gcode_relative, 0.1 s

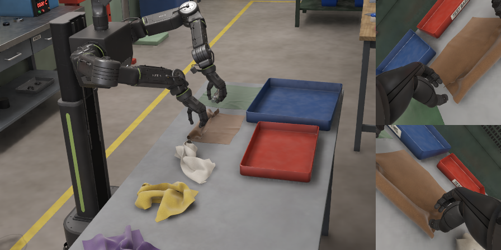R 524 -194 881, -10 1 -99, 99 7 -10, 25, tips 12 20 104, 18 58 105, 4 58 105, -11 59 102, -23 60 92. L 534 35 889, -20 2 -98, -96 17 20, 25, tips 13 -20 104, 17 -58 105, 4 -58 105, -11 -59 102, -23 -61 92. Base. Camera 1103 -1980 1757, -30 86 -43, 95 30 -5

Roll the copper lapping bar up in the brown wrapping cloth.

T1 G91 G1 X-4.4 Y5.5 Z-0.4 A0.4 B-2.6 C1.2 S25.0
T2 G91 G1 X-2.0 Y5.4 Z1.6 A-0.3 B-1.0 C-2.8 S25.7
